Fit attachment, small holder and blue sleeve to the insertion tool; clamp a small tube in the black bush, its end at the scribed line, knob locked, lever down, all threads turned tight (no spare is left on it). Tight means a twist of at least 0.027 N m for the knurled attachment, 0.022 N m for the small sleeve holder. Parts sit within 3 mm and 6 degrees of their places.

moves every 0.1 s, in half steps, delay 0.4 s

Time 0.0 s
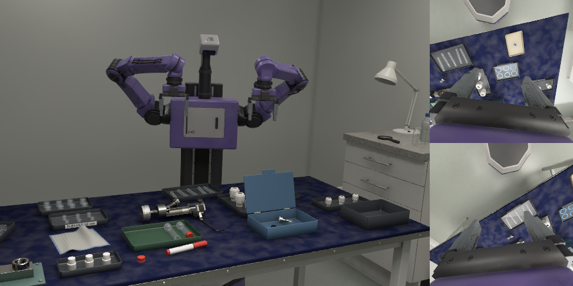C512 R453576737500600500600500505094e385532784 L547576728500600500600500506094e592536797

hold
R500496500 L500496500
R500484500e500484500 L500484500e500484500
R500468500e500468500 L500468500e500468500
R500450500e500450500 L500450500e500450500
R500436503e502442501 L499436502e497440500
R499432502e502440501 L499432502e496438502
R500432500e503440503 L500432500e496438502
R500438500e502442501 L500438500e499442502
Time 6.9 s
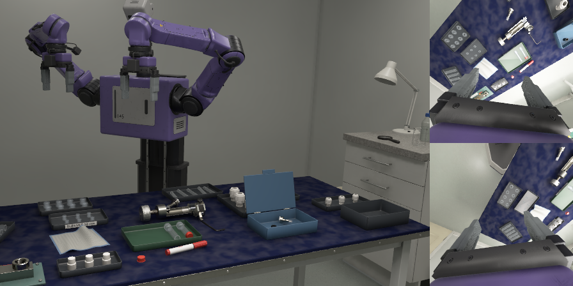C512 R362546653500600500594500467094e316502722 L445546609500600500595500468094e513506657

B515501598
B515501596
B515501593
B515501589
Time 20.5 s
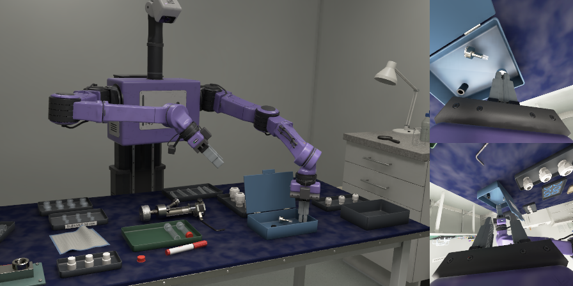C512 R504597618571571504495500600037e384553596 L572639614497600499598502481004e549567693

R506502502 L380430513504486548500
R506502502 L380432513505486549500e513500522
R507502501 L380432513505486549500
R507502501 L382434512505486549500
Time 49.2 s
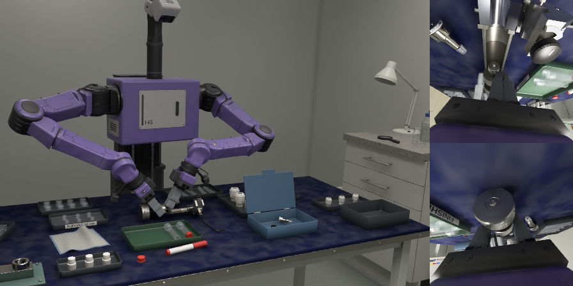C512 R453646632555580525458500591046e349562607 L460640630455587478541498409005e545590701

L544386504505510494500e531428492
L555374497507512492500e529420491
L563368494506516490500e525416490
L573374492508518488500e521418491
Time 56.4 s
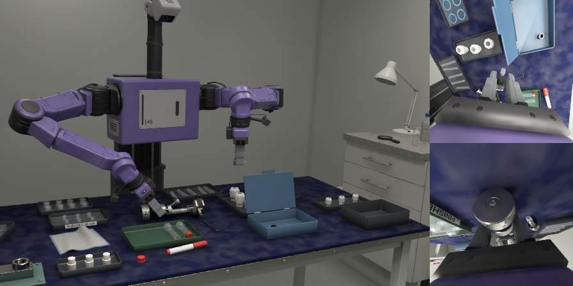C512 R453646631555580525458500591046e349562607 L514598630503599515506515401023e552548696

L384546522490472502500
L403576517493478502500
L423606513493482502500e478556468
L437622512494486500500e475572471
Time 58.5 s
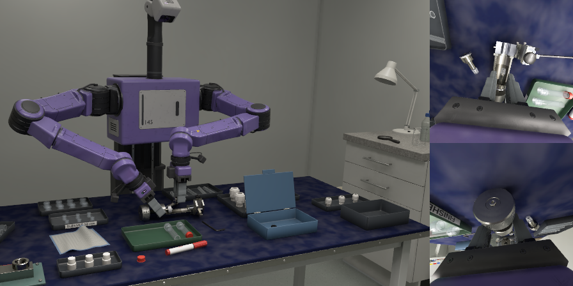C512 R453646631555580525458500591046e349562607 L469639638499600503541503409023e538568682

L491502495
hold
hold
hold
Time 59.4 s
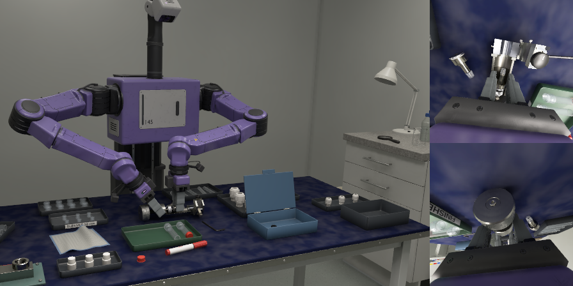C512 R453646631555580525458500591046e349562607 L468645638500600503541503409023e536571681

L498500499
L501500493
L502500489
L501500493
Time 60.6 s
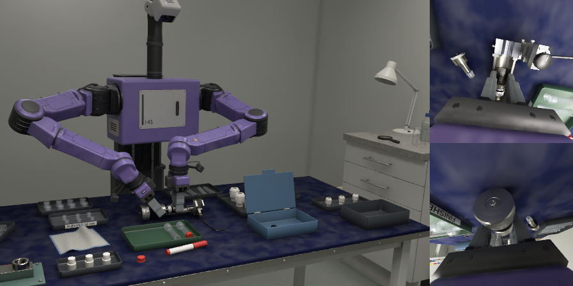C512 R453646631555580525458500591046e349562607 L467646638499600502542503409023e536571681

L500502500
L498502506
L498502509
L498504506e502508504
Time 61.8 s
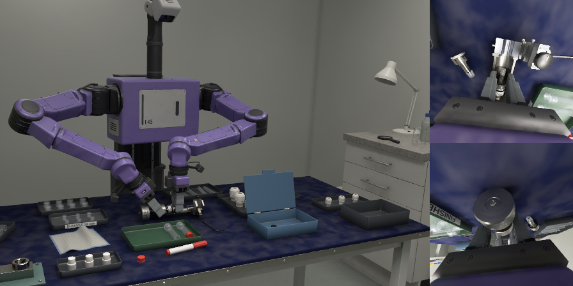C512 R453646631555580525459500591046e349562607 L467646638498600503541504409023e536572682

L497502500498500499500
L497500500493500496500
L498500499485500493500
L498500499479500490500
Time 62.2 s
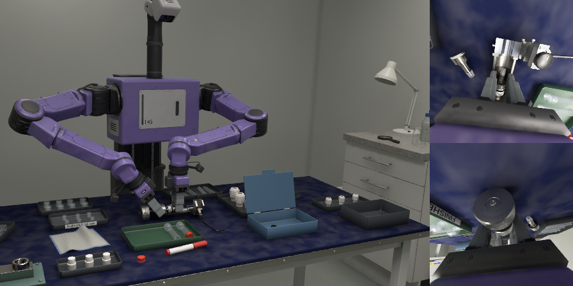C512 R453646631555580525459500591046e349562607 L467646638498600503542503409023e536572682

L498500499477500490500e502500501
L500500500
L502500501
L506500502
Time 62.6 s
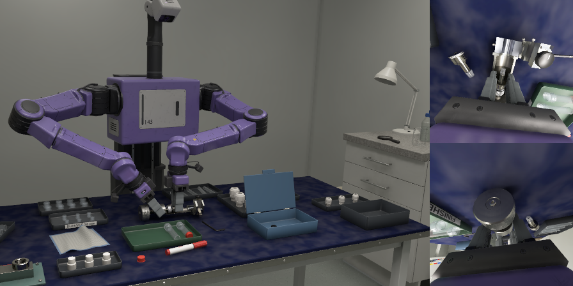C512 R453646631555580525459500591046e349562607 L467646638501600498542498409023e536571681

L510500506
hold
hold
L509500505500500497500
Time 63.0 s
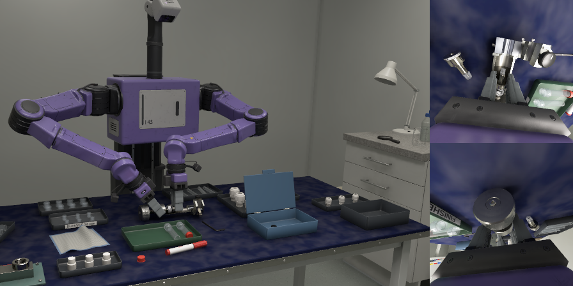C512 R453646631555580525459500591046e349562607 L467646638505599489542488410023e537571682

hold
hold
hold
L502500501
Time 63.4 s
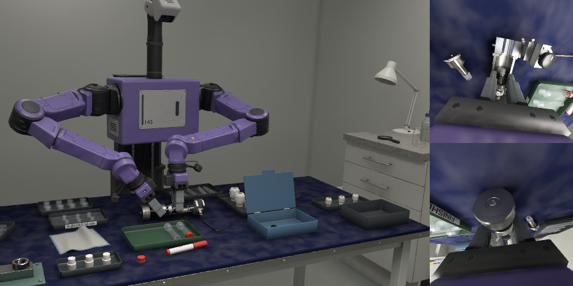C512 R453646631555580525458500591046e350562607 L468646638504599488542488410023e538571682

L498500499503500497510
hold
L497500497
hold
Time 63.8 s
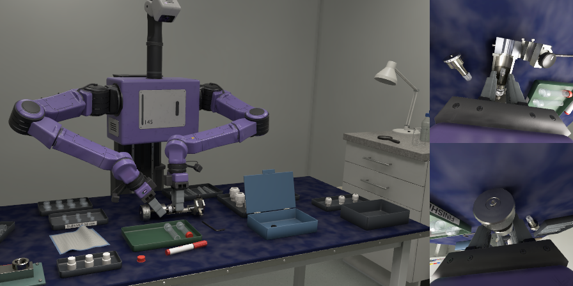C512 R453646631555580525458500591046e350562607 L468646638504599488542487410023e538571682

L498498499
L500490500
L500482500
L498470499499500504500
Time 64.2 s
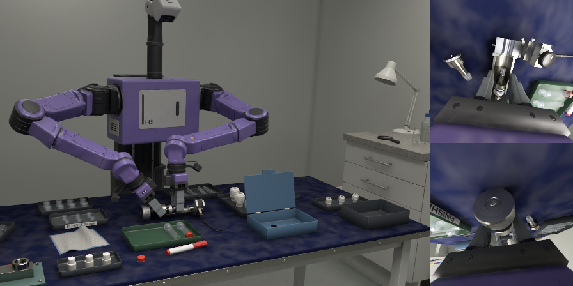C512 R453646631555580525458500591046e350562607 L467646638505599489542488410033e537570681

L497466495498502509475e515492510
L494470489496502520500e528508526
L492480482494502532500e536526541
L490488478492502543500e542536555
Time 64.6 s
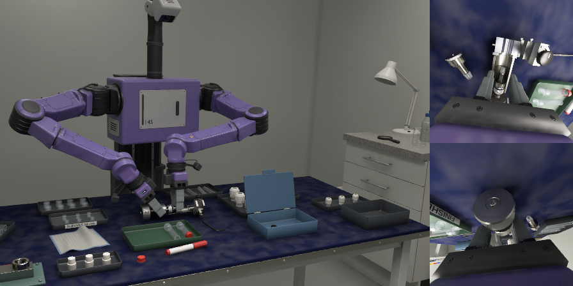C512 R453646631555580525458500591046e350562607 L467643638505599489542488410033e537569681

L488492474490502549500e542548565
L488492474488504551500
L488492474488504551500
L488492477491504545500
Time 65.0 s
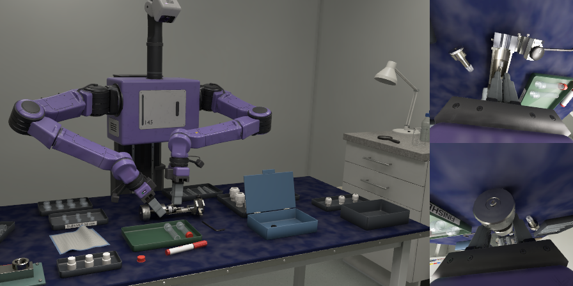C512 R453646631555580525458500591046e349562607 L466639636491599486542491410006e542571686

L491494479491502538500
L493496486495500525500
hold
hold
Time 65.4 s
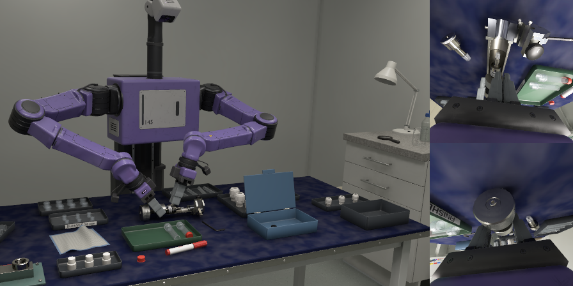C512 R453646631555579525458500591046e349562607 L464638632464591481542497409006e547578696

L500500500
hold
hold
L501514498
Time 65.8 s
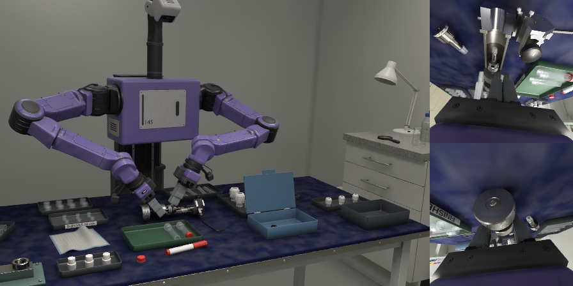C512 R453646631555579525458500591046e349562607 L463637630455587479542500409006e548580699

L497526503e495518506
L480528538e500524518
L465516575e508520528
L465494575
L479486543
L511482475
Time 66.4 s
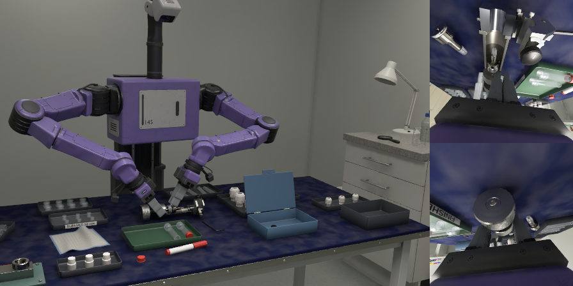C512 R453646631555579525458500591046e349562607 L463640630455587479542500409006e548582700

L533488428e491488477
L534508427
L517522459
L489524525
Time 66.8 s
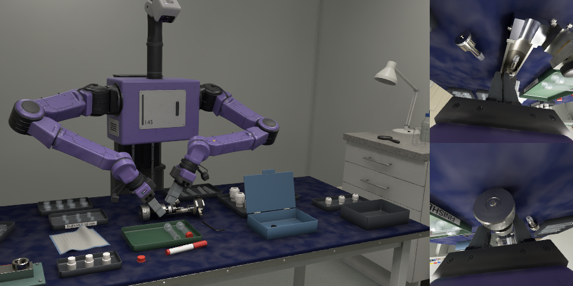C512 R453646631555580525458501591046e349562607 L459639640455587479542500409006e550582703

L466512573e509512526
L466492576e512506526
L481486544e508500512
L511482475e499492492
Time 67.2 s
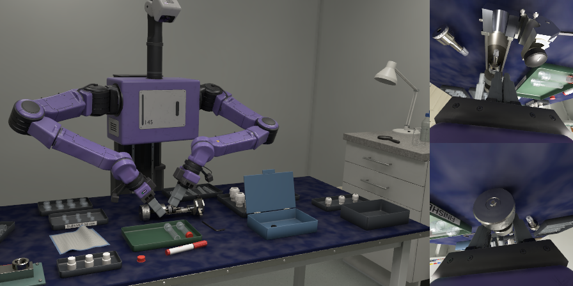C512 R453646631555580525458500591046e349562607 L463640630455587479542500409006e548582700

L533490428e492488475
L531508427
L518522460
L489522525
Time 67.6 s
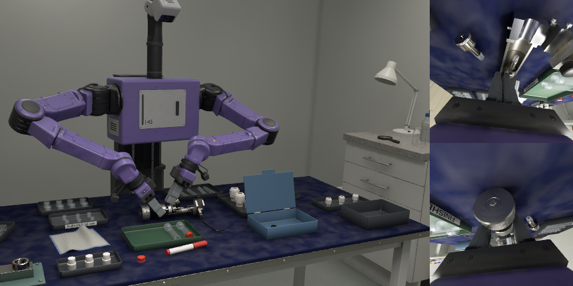C512 R453646631555580525459500591046e349562607 L459639640455587479542500409006e550582703

L467512572e509512526
L465492575e510506525
L479486543
L510484477
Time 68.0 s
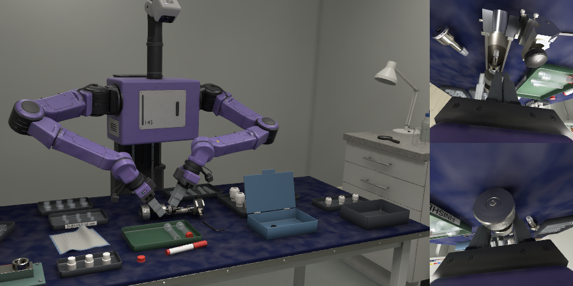C512 R453646631555580525458500591046e349562607 L463640630455587479542500409006e548582700

L533490428e493488478
L533508428
L518520460
L489522525
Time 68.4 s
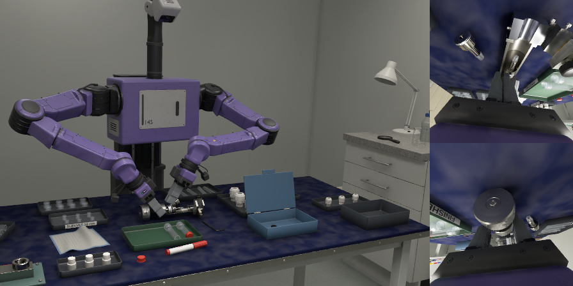C512 R453646631555580525458500591046e349562607 L459639640455587479542500409006e549582703

L467512572e509514526
L465494575
L480486541
L510484477
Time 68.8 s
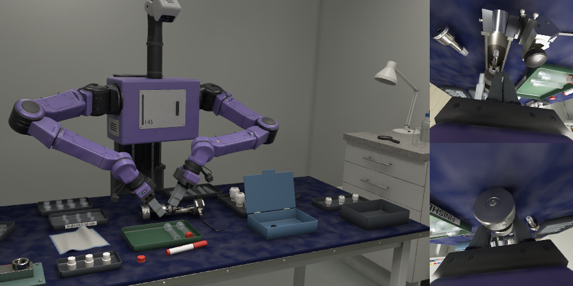C512 R453646631555580525458500591046e349562607 L463640630455587479542500409006e548582700

L533488428e493488478
L533508428
L518520460
L489522525
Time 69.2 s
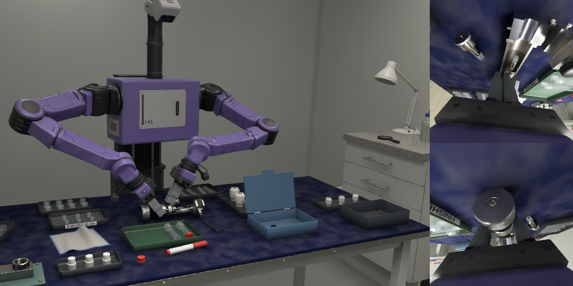C512 R453646631555580525459500591046e349562607 L459639640455587479542500409006e549582703

L467512572e509514526
L465494575
L481486544
L510484477
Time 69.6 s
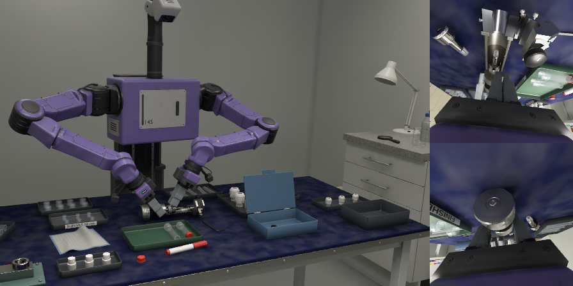C512 R453646631555580525458500591046e349562607 L463640630455587479542500409006e548582700

L533488428e493488478
L533508428
L518520460
L489524525
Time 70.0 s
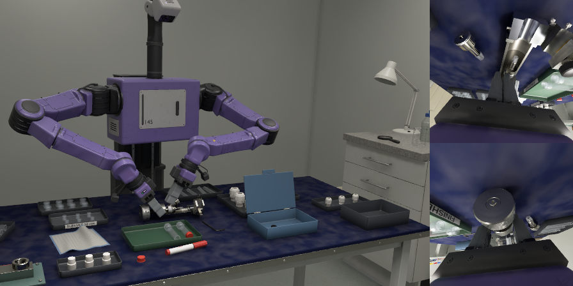C512 R453646631555580525458500591046e349562607 L459639640455587479542500409006e550582703

L467512572e509514526
L465492575
L481486544
L510484477
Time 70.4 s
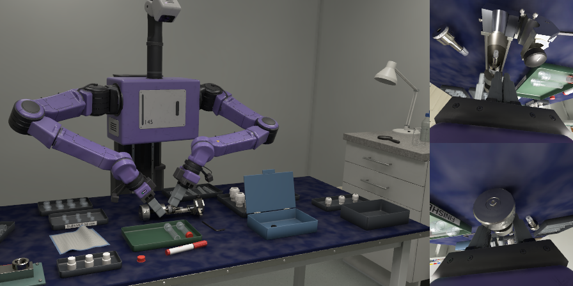C512 R453646631555580525458500591046e349562607 L463640630455587479542500409006e548582700

L533490428e493488478
L533508428
L517520459
L489522525
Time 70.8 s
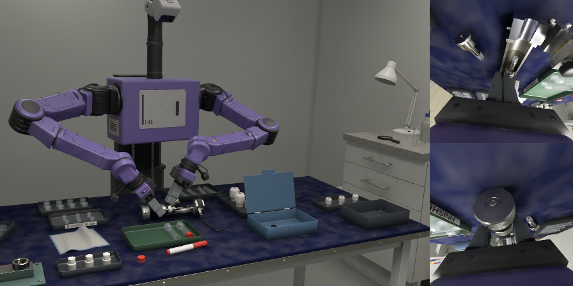C512 R453646631555580525458500591046e349562607 L459639640455587479542500409006e550582703

L467512572e509514526
L466494576
L481486544
L508484478
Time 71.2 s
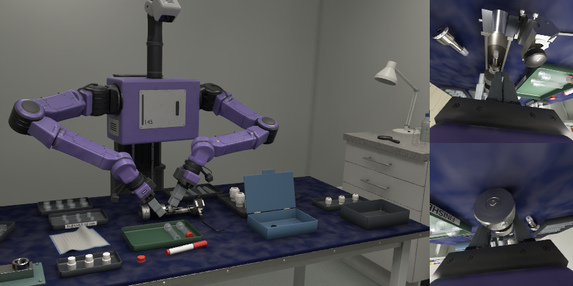C512 R453646631555580525458500591046e349562607 L463640630455587479542500409006e548582700

L533488428e493490478
L534508427e487500478
L521522454
L504522493
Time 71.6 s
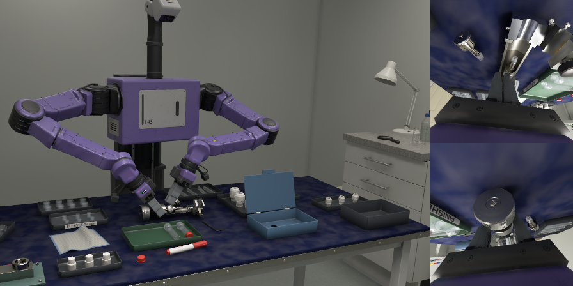C512 R453646631555580525458500591046e349562607 L459639640455587479542500409006e550582703

L491514516
L490506521
hold
L494504513502502501500
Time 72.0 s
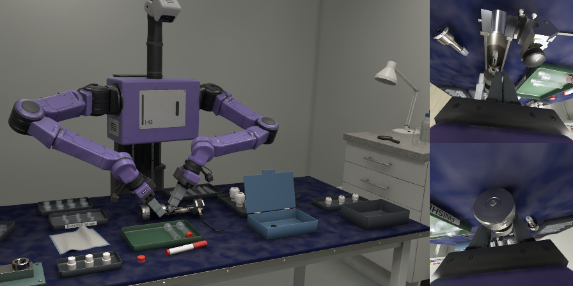C512 R453646631555580525458500591046e349562607 L463640630455587479542500409006e548582700

hold
hold
hold
R502502491509502505500 L497500510
